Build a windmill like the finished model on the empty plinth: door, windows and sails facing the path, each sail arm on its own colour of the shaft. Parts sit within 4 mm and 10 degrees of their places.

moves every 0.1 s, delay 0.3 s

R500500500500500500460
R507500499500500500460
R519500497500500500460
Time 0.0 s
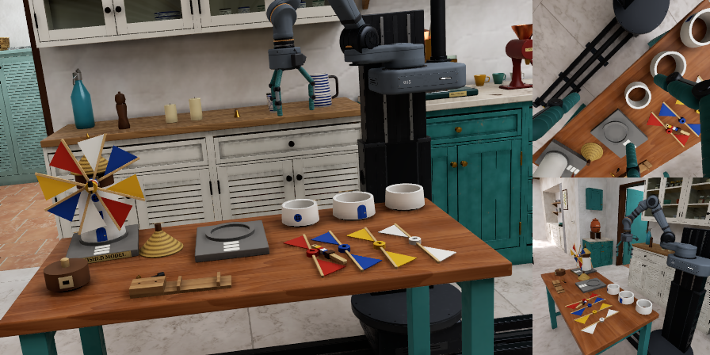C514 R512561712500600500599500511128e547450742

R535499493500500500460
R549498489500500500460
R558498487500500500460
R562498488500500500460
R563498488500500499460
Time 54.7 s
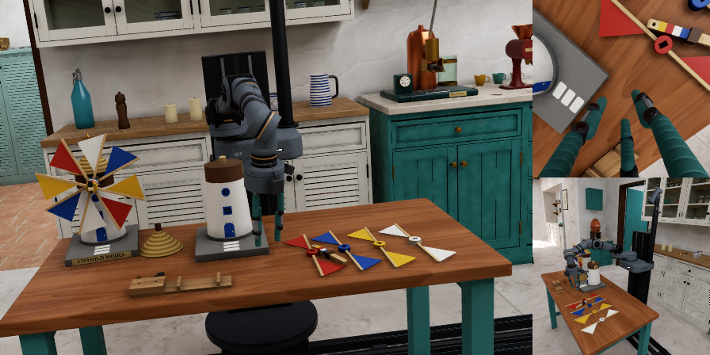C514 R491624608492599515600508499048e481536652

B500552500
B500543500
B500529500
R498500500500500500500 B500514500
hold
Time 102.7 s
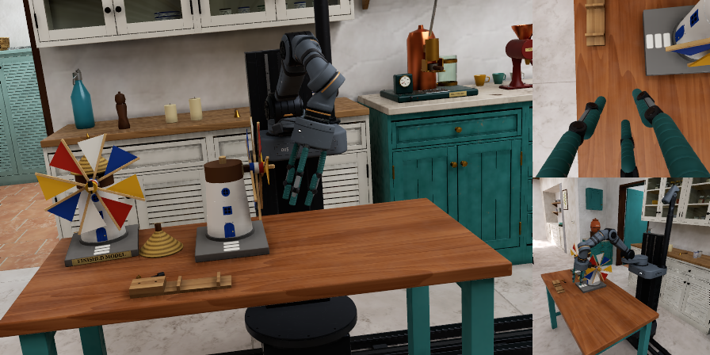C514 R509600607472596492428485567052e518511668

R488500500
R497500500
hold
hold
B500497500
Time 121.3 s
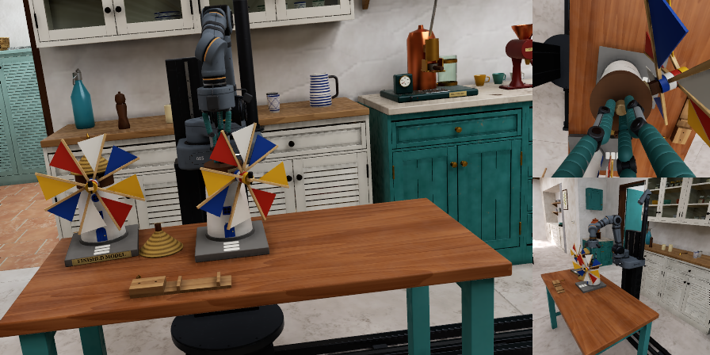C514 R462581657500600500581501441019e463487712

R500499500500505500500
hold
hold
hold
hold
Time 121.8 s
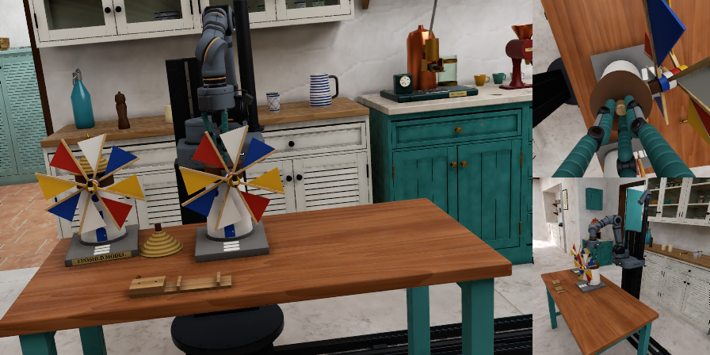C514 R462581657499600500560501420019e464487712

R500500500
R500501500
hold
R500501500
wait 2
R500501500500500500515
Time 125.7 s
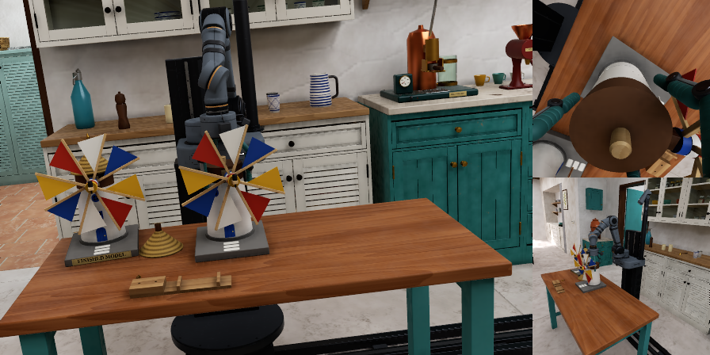C514 R462600657500600500599500484128e462489703

hold
hold
hold
hold
hold
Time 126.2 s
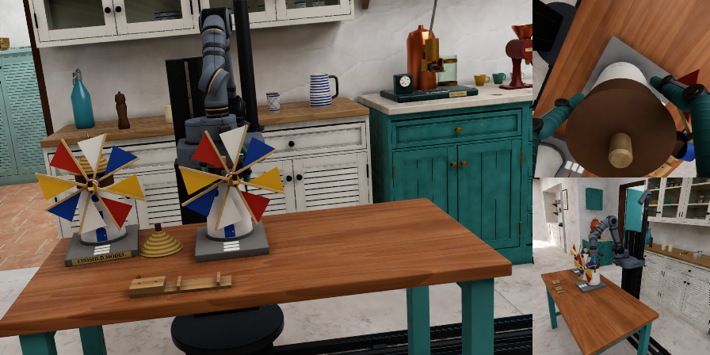C514 R462601657500600500599500484113e462489702

hold
R500499501
R500498501
R500497501
hold
R500497500499497500500
R500497500499494500500
R500497500499491499500
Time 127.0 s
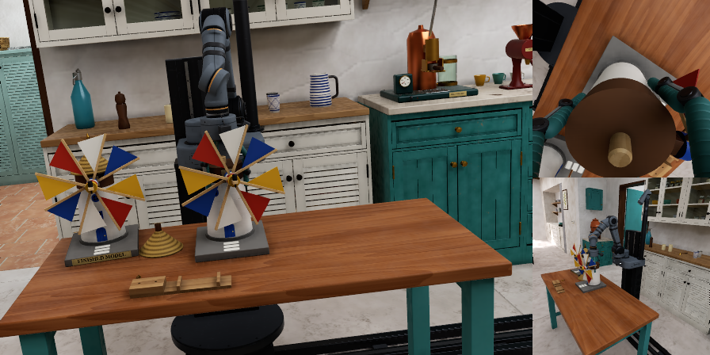C514 R462601657500600501599500484110e462489702

R499497500500487499500
R499498500500485500500
R500498499499484500500
R501498500499483500500
R500498500499484500500
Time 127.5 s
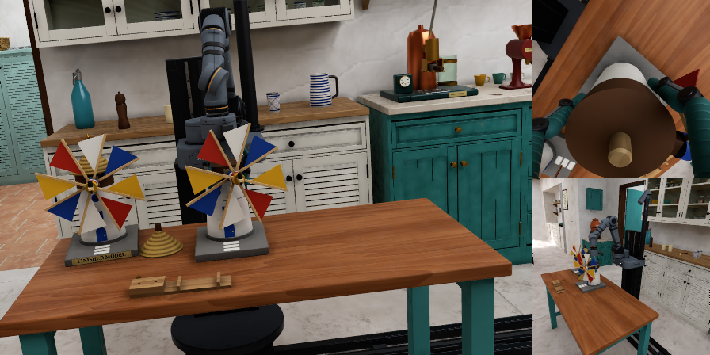C514 R462601657500600501600500498110e461489702

R500498500500485500500
R500498500500485499500
R500498500500489499500
R500498501500494500500
R500499501499497500500
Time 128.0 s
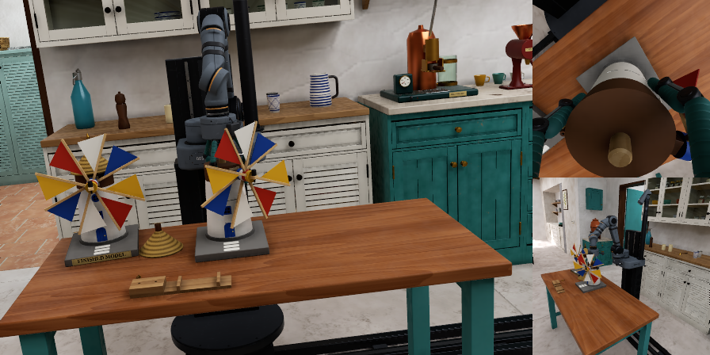C514 R462601657500600500596500529110e461488702

R500501500
R500501500
R500501500
hold
hold
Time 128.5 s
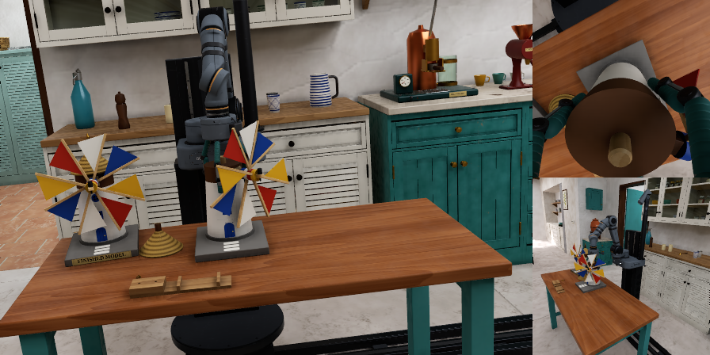C514 R462601657500600500591500541110e460488702

R500501500500500500510
hold
hold
hold
R500496500
R500490500
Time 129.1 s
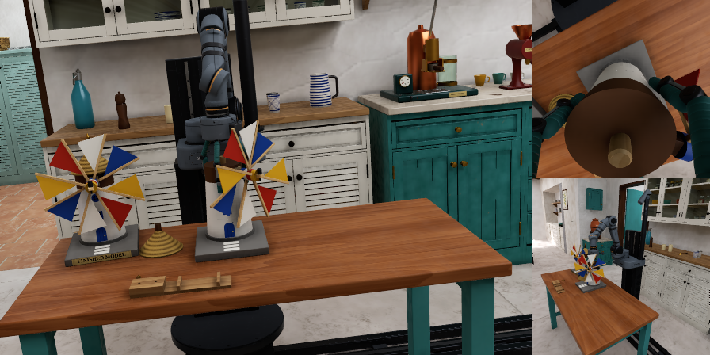C514 R462601657500600500591500541117e460488702

R500485500
R500481500500501500500
R500483500
R500488500
R499494500
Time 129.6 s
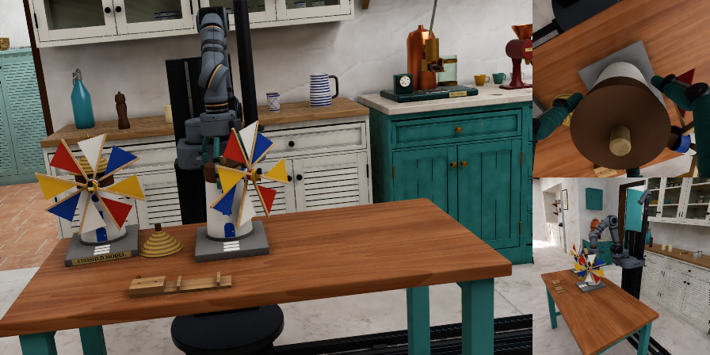C514 R462597657500600500591500540120e460488704

hold
R500500500
R500500500500500500480
hold
hold
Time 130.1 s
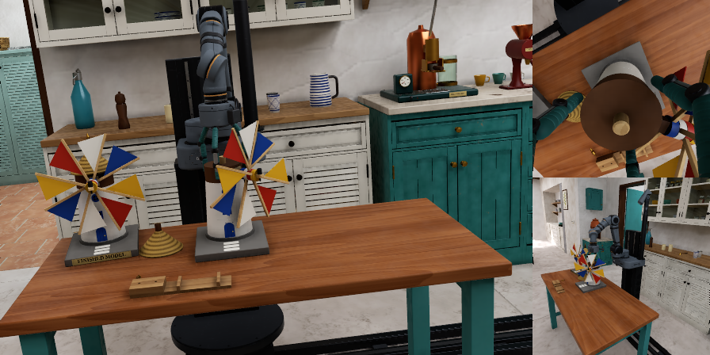C514 R461592657500600500592500540120e460487708

hold
hold
hold
hold
R500500500500500500493
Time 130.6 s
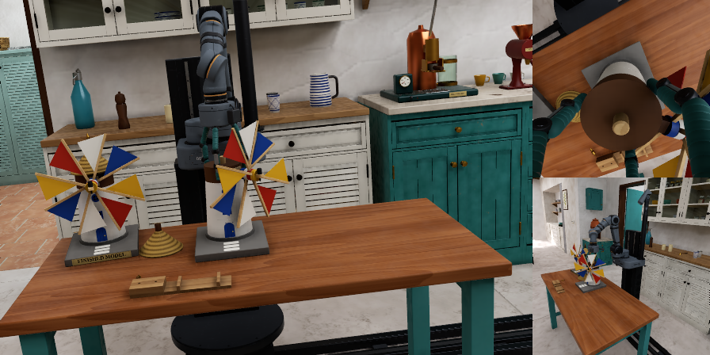C514 R462592657500600500592500540106e460487708

R500500500500500500504
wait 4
R500499499
R500498499
R500497499
R501496500500500499500
R500497500500502499500
R500498500500505500500
R500499500500510500500
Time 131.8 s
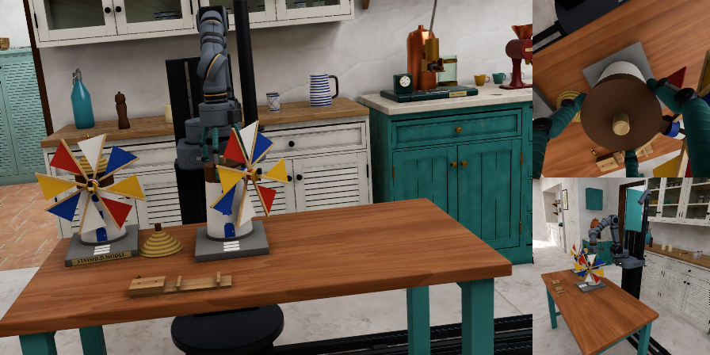C514 R462591657500600500592500540106e460487708

R500499500499514500500
R500498500499517499500
R500498501500518499500
R500499500500519500500
R501499500499519500500
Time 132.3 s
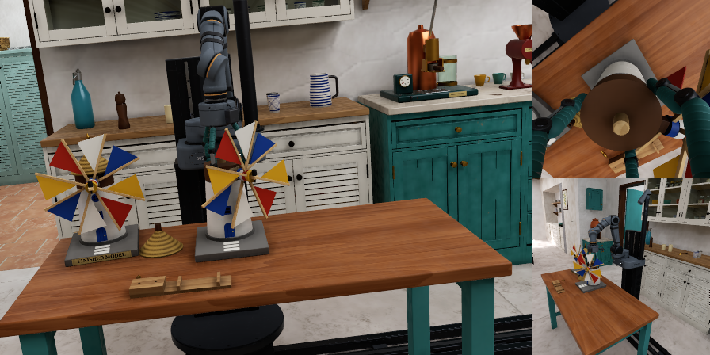C514 R462591657500600500597500523106e460487708

R501498500499519500500
R500498500500519500500
R500499500500518500500
R500499500499515500500
R500498501499511500500
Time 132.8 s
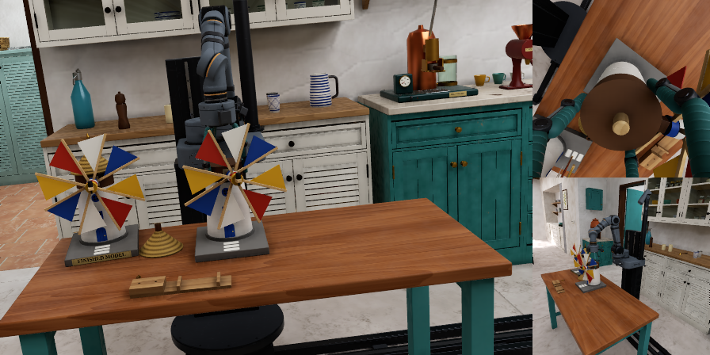C514 R462591657500600501599500486106e461487708

R500498501499507500500
hold
hold
hold
R499500500
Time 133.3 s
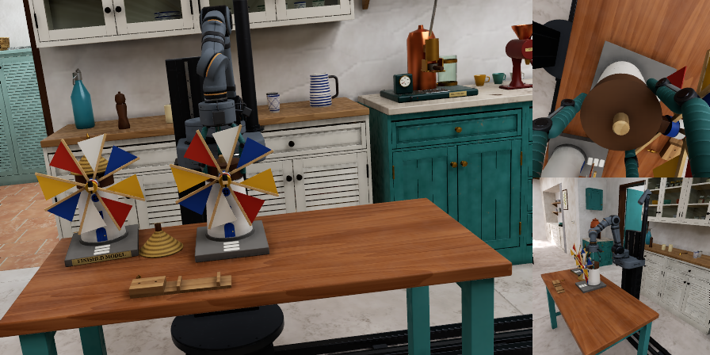C514 R462591657500600500593500464106e462487708

hold
R499501500
R500501500500500499513
hold
hold
hold
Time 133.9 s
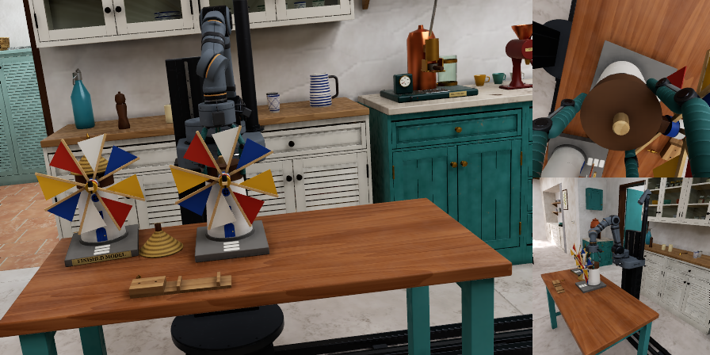C514 R461592657500600500593500464106e462487708

hold
hold
R500490500
R500479500
R500472500
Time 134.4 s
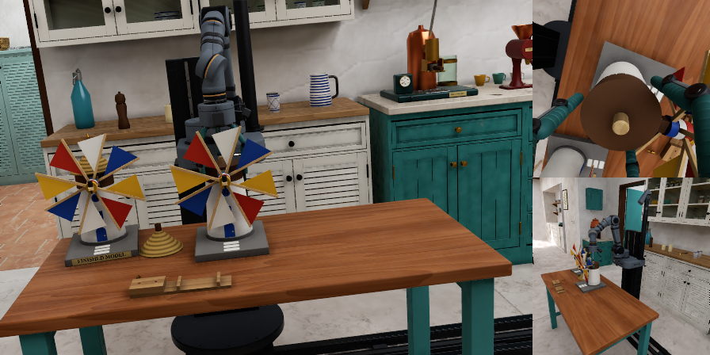C514 R461592657501600500593499464119e462487708

R500470500500500501460
R500470500500500500460
R498472500500500500460e501500507
R490479498501500500460
R480487496501500500460
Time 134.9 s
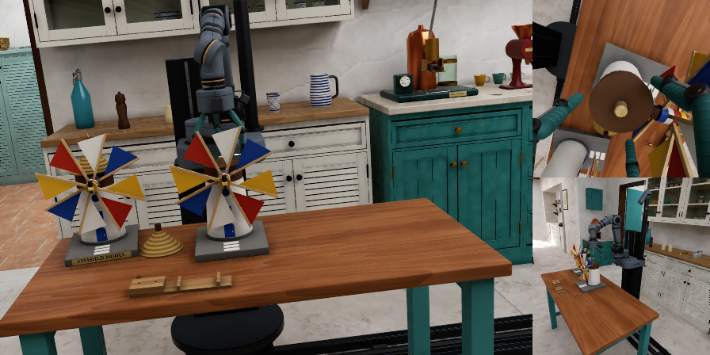C514 R461580657500600500593500464119e461487713

R466496491501500500460
R457502486500500500460
R458510484500501500462
R461518484501501500500
R464527487505503500500
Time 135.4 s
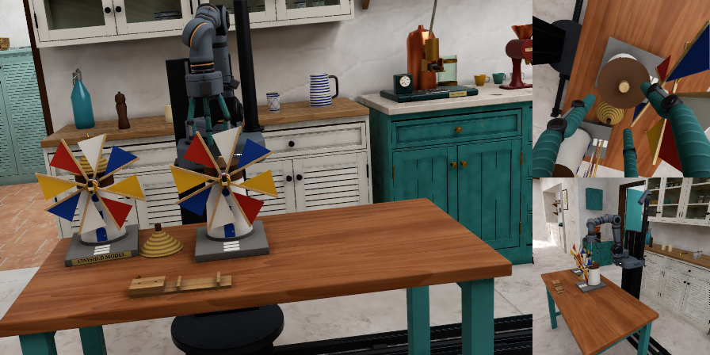C514 R453571655500600500593500464081e458487713

R466536491509505500500
R467543496513507500500
R469545501515508501500
R475541503514507501500
R481536503512506501500
